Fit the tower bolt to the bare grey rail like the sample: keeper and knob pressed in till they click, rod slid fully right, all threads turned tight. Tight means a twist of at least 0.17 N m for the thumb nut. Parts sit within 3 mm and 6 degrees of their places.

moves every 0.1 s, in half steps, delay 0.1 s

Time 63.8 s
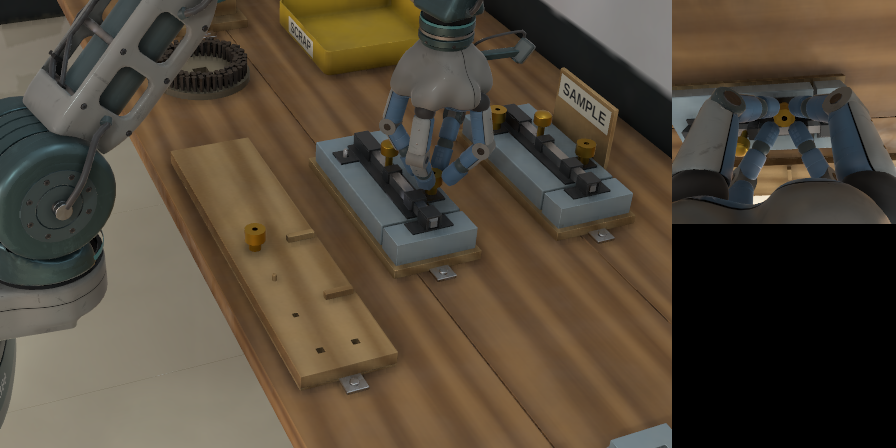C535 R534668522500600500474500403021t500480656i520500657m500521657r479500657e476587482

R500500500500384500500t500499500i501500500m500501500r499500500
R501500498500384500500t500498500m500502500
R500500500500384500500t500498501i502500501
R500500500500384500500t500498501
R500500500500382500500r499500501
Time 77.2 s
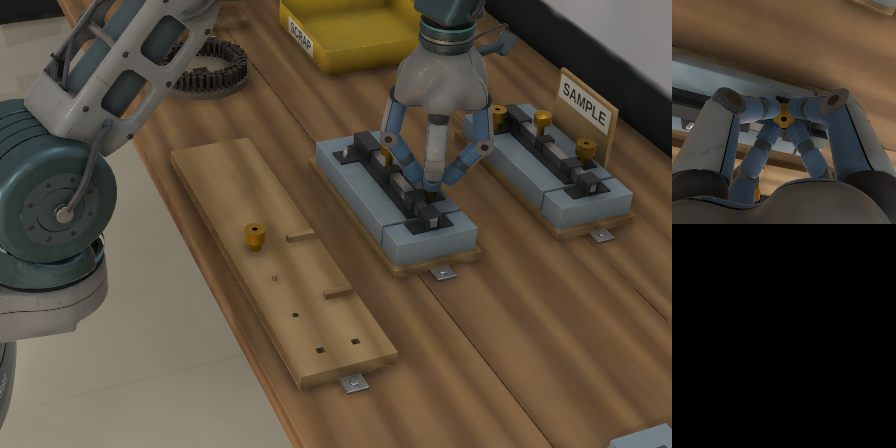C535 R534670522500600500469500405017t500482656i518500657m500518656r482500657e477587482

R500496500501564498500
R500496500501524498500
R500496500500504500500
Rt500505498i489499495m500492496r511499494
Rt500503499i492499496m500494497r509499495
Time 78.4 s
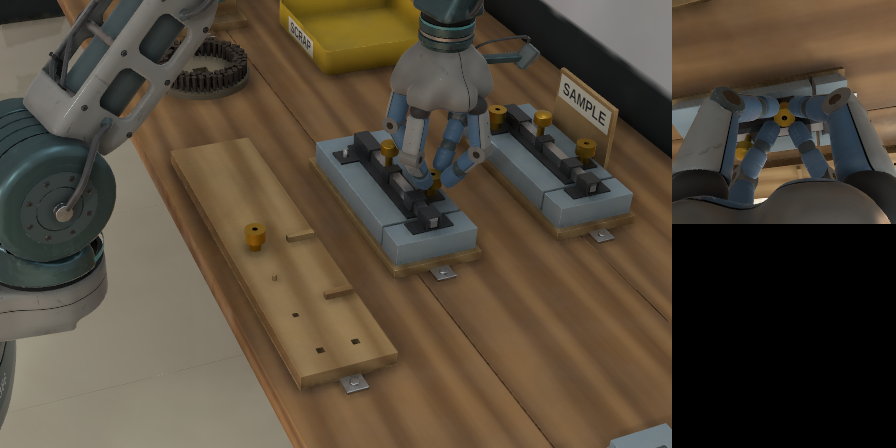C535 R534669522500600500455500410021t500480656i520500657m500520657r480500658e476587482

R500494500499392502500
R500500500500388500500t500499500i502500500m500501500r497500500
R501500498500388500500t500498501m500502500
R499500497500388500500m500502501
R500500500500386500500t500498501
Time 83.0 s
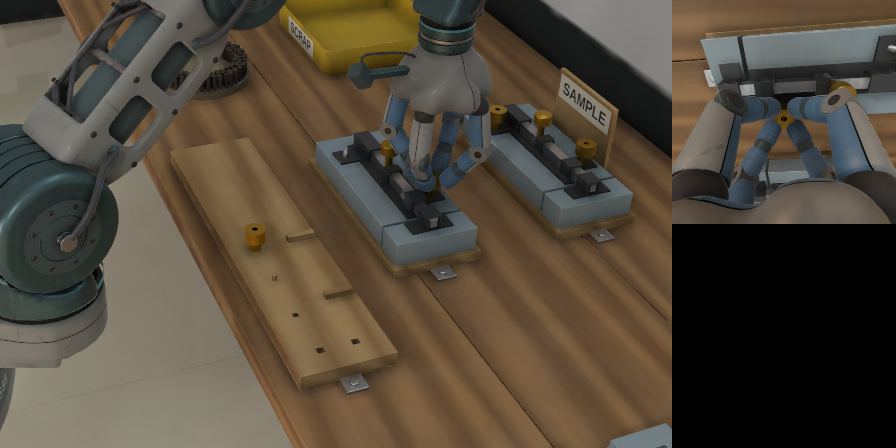C535 R534670522500600500561500579017t500482657i519500656m500518657r482500657e479591478

R498498499500606500500
R498498499500606500500
R499498502500604500500
R499498502500604500500
R500498500500604500500
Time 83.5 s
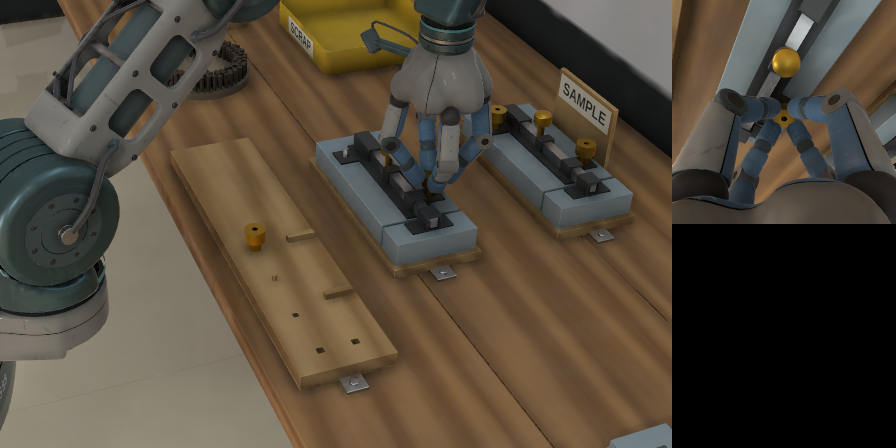C535 R534670522500600500600500495017t500482657i519500656m500518657r482500657e478590479

R500498500500596500500
R500498500500562500500
hold
hold
hold
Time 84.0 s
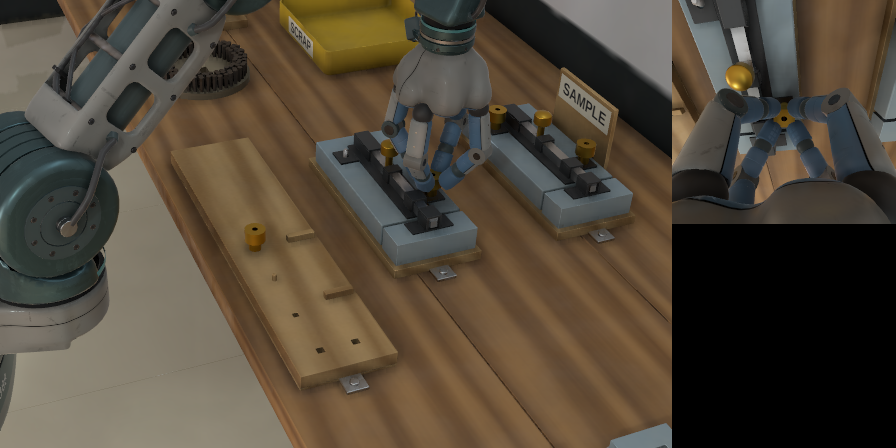C535 R534670522500600500587500451017t500482657i519500656m500518657r482500657e478589480

hold
hold
R499496502
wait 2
R499500502500504500500t500513493i481500490m500479488r521500488
R499504502500508500500t500519489i472500482m500471480r530500480
R500504500500516500500t500520489i471500482m500470480
R500502500500524500500r530500480
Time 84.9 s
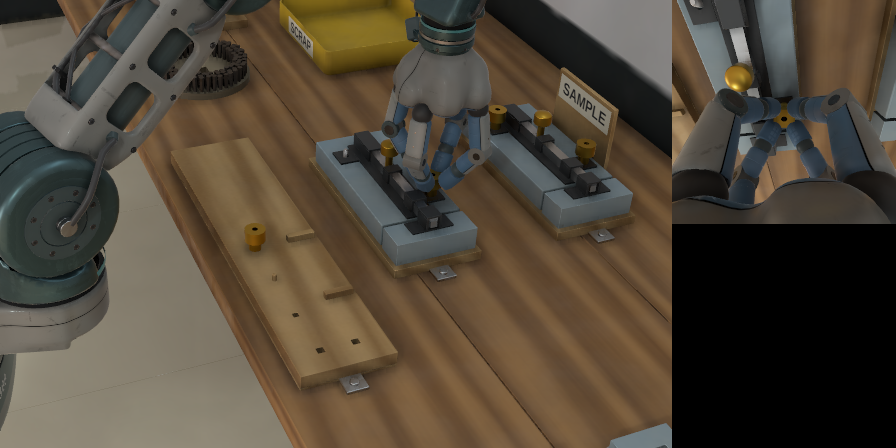C535 R534670522500600500585500448016t500482656i518500656m500517656r483500657e478589480

R500502500500538500500
R500502500500550500500
R500502500500556500500e501500498
R499502502500556500500
R500502500500556500500
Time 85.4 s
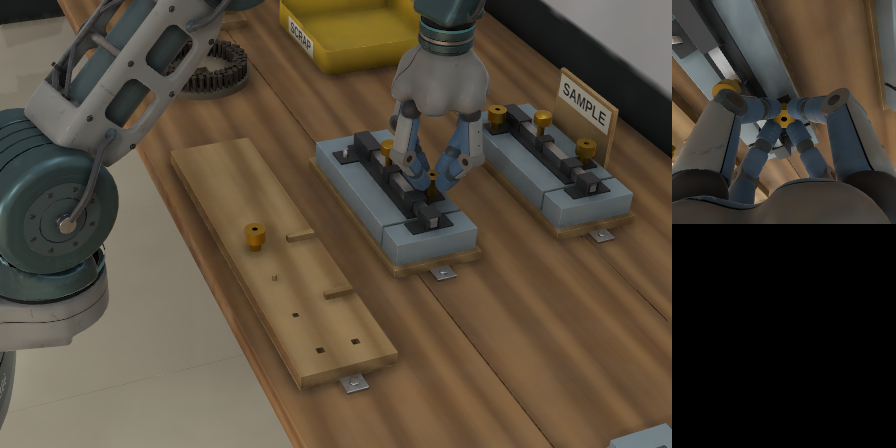C535 R534670522500600500559500419016t500482656i518500656m500517656r483500657e478589480

R500502500500552500500
R500502500500540500500
R500500500500496500500
hold
hold
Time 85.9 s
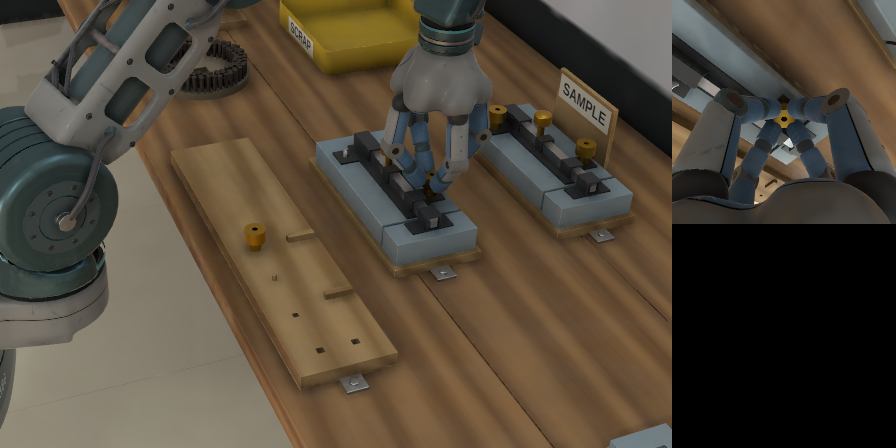C535 R534670522500600500540500408016t500482656i518500656m500517656r483500657e478588481

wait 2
Rt500516491i476500485m500474484r526500484
Rt500507497i489500495m500489494r511500494
Rt500499500i501500500m500501500r499500500
Rt500497500i503500500m500503500r497500500
Rt500495500i505500500m500504500r496500500
Rt500492500i508500500m500507500r492500500
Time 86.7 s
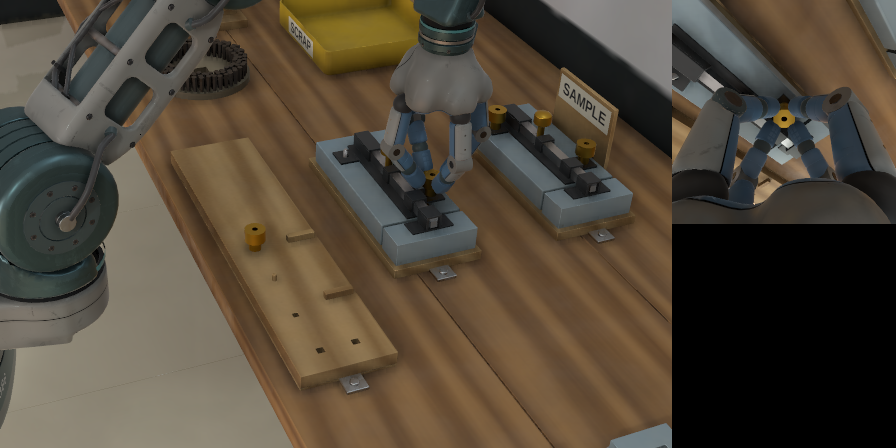C535 R534670522500600500540500408022t500479657i521500656m500521657r480500657e478588481

Rm500507500r492500500
Ri504500501
Rr498500501
R500498500t500500501m500501501
R500496500
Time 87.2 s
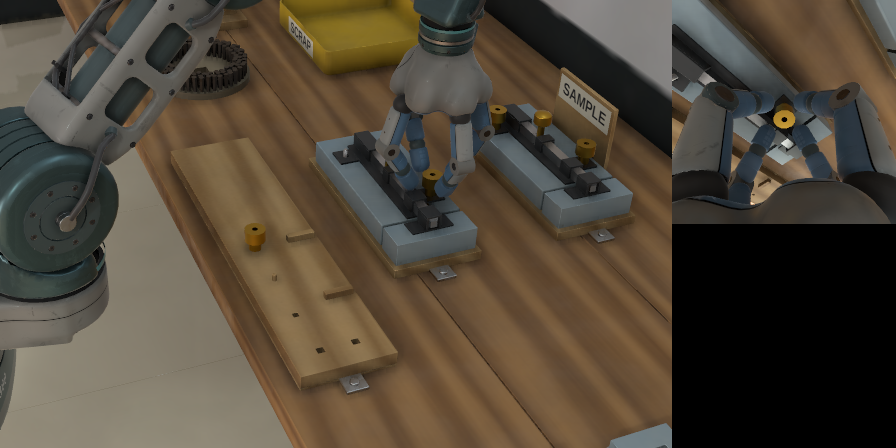C535 R534670522500600500540500408036t500472657i527500657m500527657r473500658e478588481

R500486500
R500476500
R493460495500492500500
R484448491500478500500
R466452486500454500500
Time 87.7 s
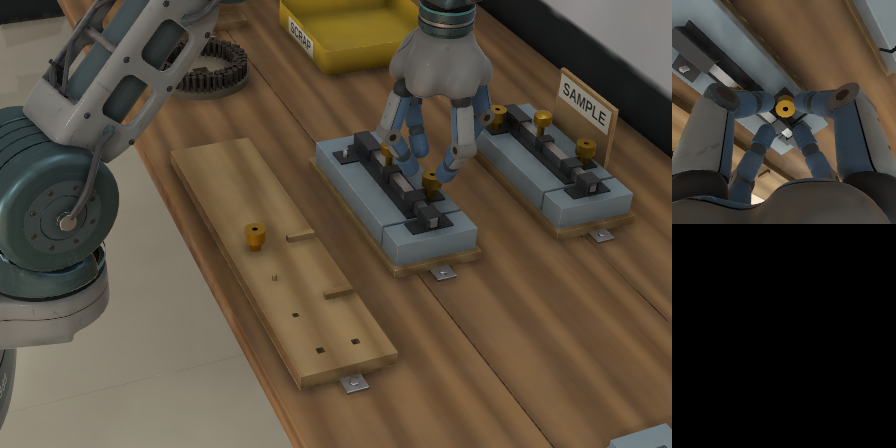C535 R532662522500600500546500411036t500473658i527500657m500528658r473500658e475585479

R449464479500432500500
R439476475500420500500
R436484473499416502500
R438492474499416502500
R438496474499416502500
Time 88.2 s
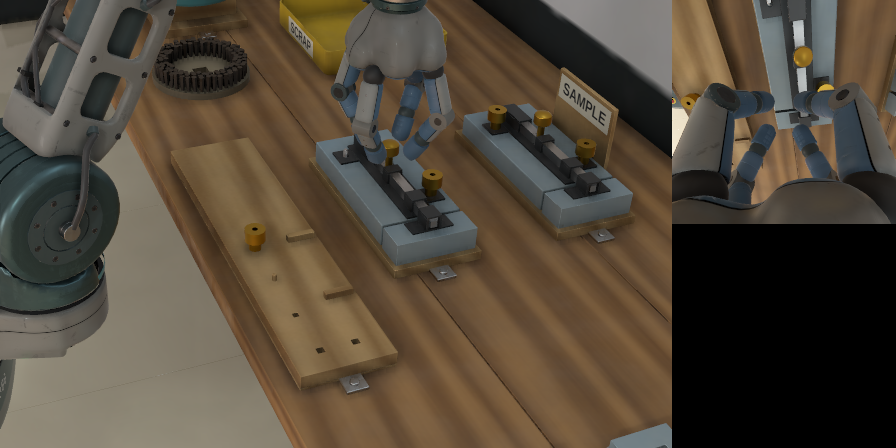C535 R517656515501600500593499463036t500473658i527500657m500528658r473500658e464576468

R438498474499416502500
R436500473499416502500
R437502475501416503500
R438506474501418503500
R438510474499418502500
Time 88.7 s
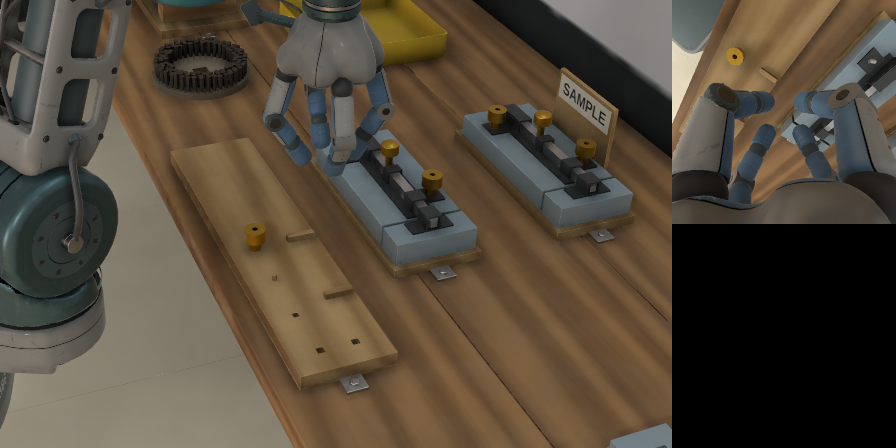C535 R500657509500600501592499540036t500473658i527500657m500528658r473500658e453571457

R438514474499416502500
R443518477500422500500
R450522477500432500500
R461528483499448502500
R472534488499462502500
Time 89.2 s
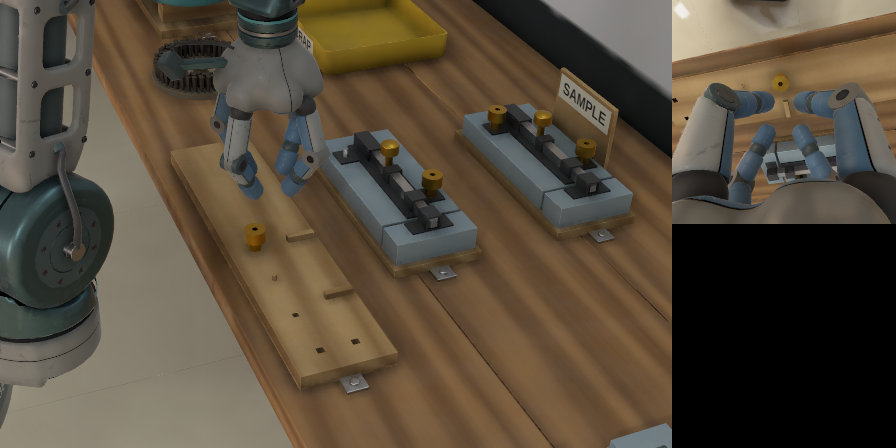C535 R486662503501600500548499588036t500473658i527500657m500528658r473500658e447569449

R485530494499478502500
R494522498
R498514499
hold
hold
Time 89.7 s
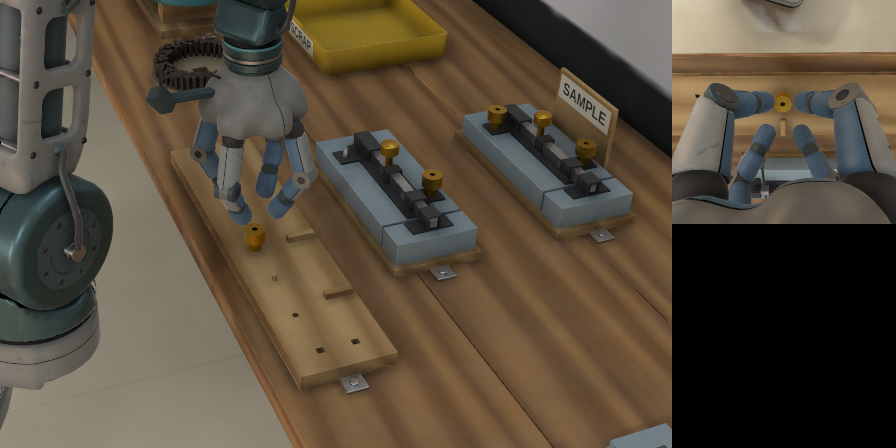C535 R483668502500600500539500592036t500473658i527500657m500528658r473500658e447569449

R503516499
R503534499
R503540499
R501534498e513508506
R500526500
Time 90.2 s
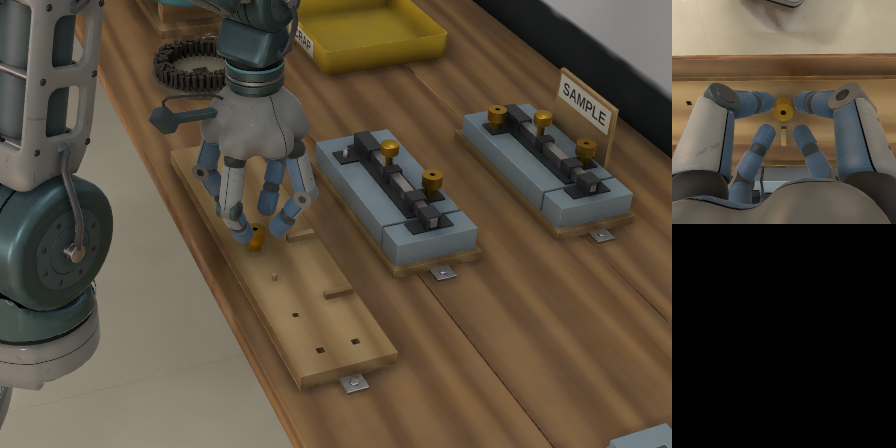C535 R484675502500600500540501592036t500473658i527500657m500528658r473500658e450571452

R500516500
R499508502
hold
hold
hold
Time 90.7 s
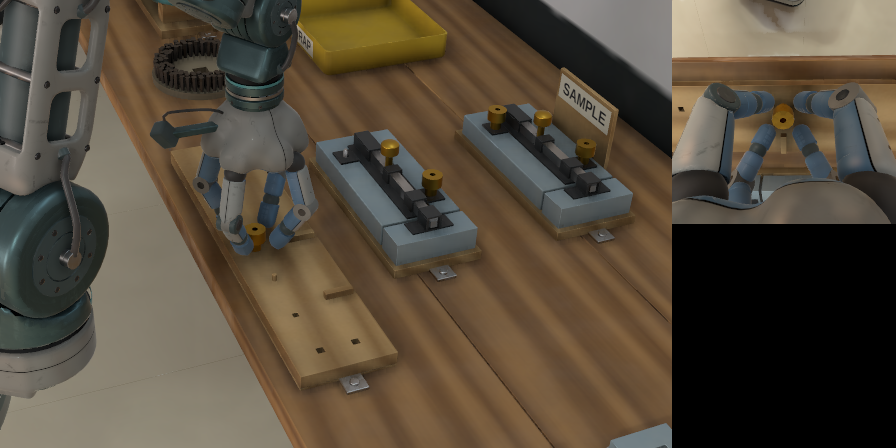C535 R484677502500600500540500592036t500473658i527500657m500528658r473500658e451571453

hold
hold
R501500498
R501502498
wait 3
Rt500506500i489500500m500489500r506500500
hold
Rt500506500i495500500m500494500r507500500
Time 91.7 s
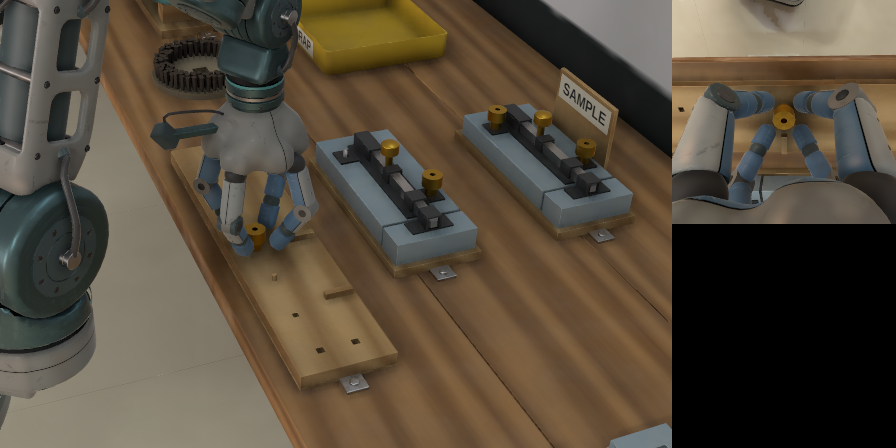C535 R484677502500600500540500592029t500476658i523500658m500523658r475500658e451571453

Rt500506499i498500499m500496499r507500499
Rt500503498i495500497m500494497r505500497
Rt500506497i488500495m500488495r509500495
Rt500508495i485500493m500485492r512500493
Rt500508496m500486493
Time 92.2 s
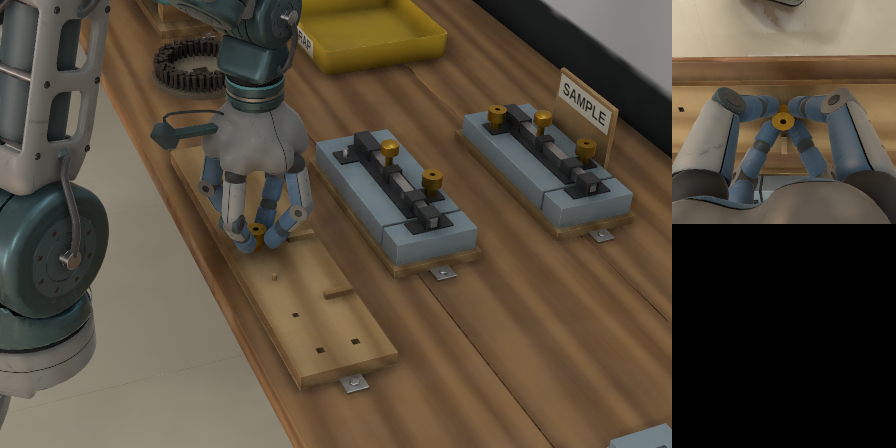C535 R484678502500600500540500592019t500480657i519500657m500518658r480500657e451571453

R500490500i487500494
R500476500
R502458504501490498500
R508444513500476500500
R516442526500454500500
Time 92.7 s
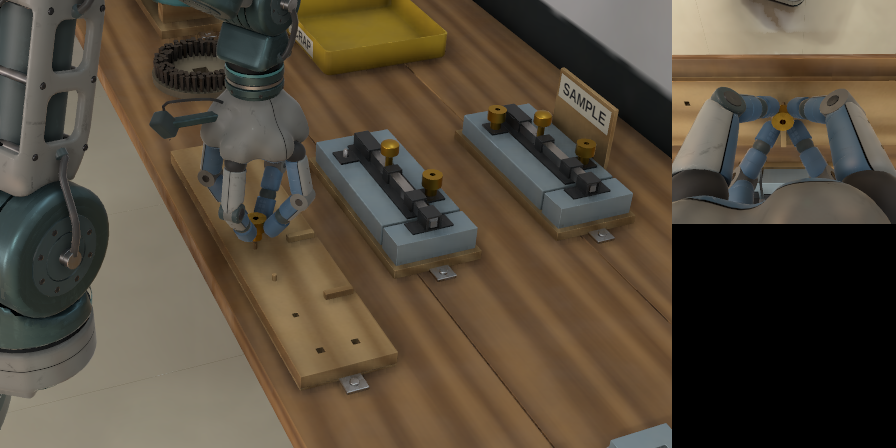C535 R484671502500600500535500594019t500480657i518500657m500518657r480500657e449570450

R524454539500428500500t500508496i486500493m500485493r513500494
R529466549500412500500t500510496i484500492m500483492r515500493
R529476552500408500500t500511495i482500491m500482490r517500492
R531484551500408500500
R531488551498406499500
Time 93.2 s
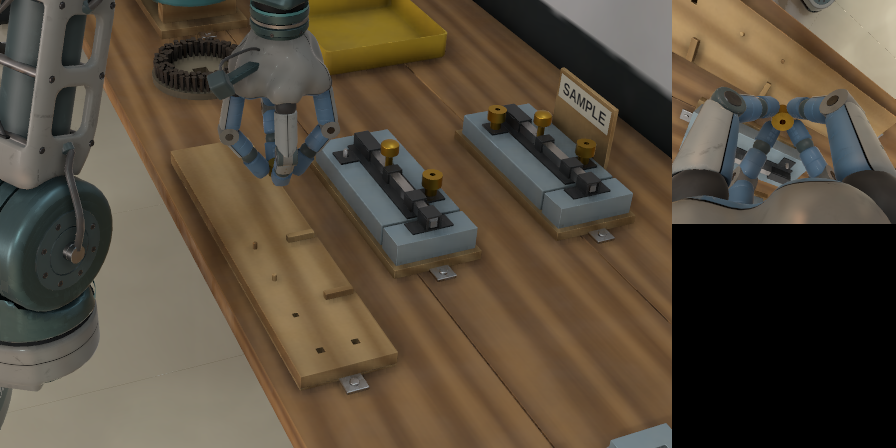C535 R491661514499600500465499594018t500480657i518500657m500517657r480500657e453573459

R531490551499406497500
R531494551501406498500
R531496551501408498500
R531500551501408498500
R529502552501406498500
